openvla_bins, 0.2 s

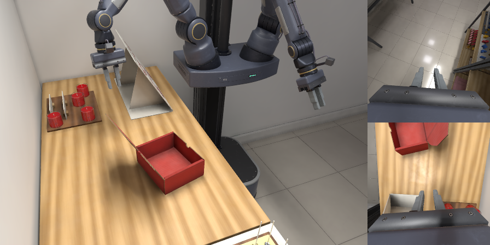R -255 -140 1074, 12 90 42, -88 29 -38, 23. L 507 -67 1099, 36 93 11, -78 36 -51, 26. Base. Camera 726, 0 -82 -58

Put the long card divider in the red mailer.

92 124 142 135 129 131 52 128 128 128 128 128 128 60 128 128 128
